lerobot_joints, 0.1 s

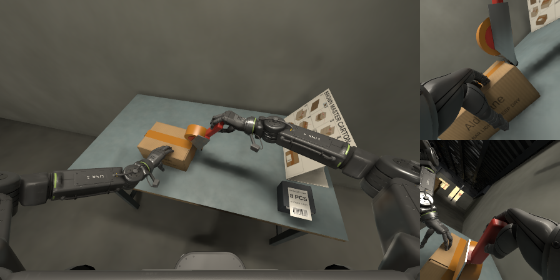R joints 59 46 -77 97 -21 19 92, 536 -18 289, 21 70 -69, 30 62 72, 15, tips 2 21 103, 20 48 104, 6 51 106, -8 36 47, -18 35 43. L joints 61 56 -110 100 -41 -30 120, 525 199 92, 41 -18 -90, -82 36 -45, 81, tips 13 10 103, 18 -86 105, 5 -89 105, -11 -90 102, -23 -88 85. Torso joints 800. Base. Head 0 50. Camera 130 1 706, 64 0 -77, 0 -100 0
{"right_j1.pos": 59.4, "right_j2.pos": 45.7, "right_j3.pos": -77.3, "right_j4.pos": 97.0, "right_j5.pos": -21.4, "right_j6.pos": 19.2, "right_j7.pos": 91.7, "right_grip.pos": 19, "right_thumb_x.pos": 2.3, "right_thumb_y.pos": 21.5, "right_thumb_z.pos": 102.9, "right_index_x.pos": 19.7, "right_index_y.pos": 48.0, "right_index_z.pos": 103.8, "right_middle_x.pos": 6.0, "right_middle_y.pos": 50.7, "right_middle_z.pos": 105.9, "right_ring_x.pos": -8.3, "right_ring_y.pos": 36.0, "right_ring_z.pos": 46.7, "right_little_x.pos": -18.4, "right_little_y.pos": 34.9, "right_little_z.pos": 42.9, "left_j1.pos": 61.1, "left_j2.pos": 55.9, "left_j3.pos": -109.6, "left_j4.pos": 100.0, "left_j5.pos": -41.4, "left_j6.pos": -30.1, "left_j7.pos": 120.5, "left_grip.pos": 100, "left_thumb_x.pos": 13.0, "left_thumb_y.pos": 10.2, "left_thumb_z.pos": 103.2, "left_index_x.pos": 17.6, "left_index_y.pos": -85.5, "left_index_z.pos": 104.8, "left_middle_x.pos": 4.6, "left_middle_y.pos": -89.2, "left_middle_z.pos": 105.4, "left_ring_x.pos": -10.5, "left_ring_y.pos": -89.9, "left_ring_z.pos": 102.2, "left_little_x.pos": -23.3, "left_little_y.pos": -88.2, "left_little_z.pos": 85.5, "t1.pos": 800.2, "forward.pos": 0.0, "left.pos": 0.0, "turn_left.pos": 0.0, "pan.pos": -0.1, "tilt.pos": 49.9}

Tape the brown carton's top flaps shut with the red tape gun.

{"right_j1.pos": 82.0, "right_j2.pos": 45.9, "right_j3.pos": -98.7, "right_j4.pos": 101.4, "right_j5.pos": -26.1, "right_j6.pos": 11.4, "right_j7.pos": 107.7, "right_grip.pos": 1, "right_thumb_x.pos": 17.4, "right_thumb_y.pos": 62.8, "right_thumb_z.pos": 81.4, "right_index_x.pos": 17.6, "right_index_y.pos": 37.3, "right_index_z.pos": 99.2, "right_middle_x.pos": 4.2, "right_middle_y.pos": 35.8, "right_middle_z.pos": 98.2, "right_ring_x.pos": -8.2, "right_ring_y.pos": 35.8, "right_ring_z.pos": 46.9, "right_little_x.pos": -18.1, "right_little_y.pos": 34.9, "right_little_z.pos": 43.0, "left_j1.pos": 65.1, "left_j2.pos": 59.1, "left_j3.pos": -111.3, "left_j4.pos": 103.5, "left_j5.pos": -36.2, "left_j6.pos": -27.9, "left_j7.pos": 116.3, "left_grip.pos": 97, "left_thumb_x.pos": 12.9, "left_thumb_y.pos": 10.3, "left_thumb_z.pos": 103.2, "left_index_x.pos": 19.4, "left_index_y.pos": -75.3, "left_index_z.pos": 106.9, "left_middle_x.pos": 5.6, "left_middle_y.pos": -84.6, "left_middle_z.pos": 106.5, "left_ring_x.pos": -10.6, "left_ring_y.pos": -90.4, "left_ring_z.pos": 102.5, "left_little_x.pos": -23.3, "left_little_y.pos": -88.4, "left_little_z.pos": 85.8, "t1.pos": 800.0, "forward.pos": 0.0, "left.pos": -0.1, "turn_left.pos": 0.0, "pan.pos": -0.1, "tilt.pos": 49.9}
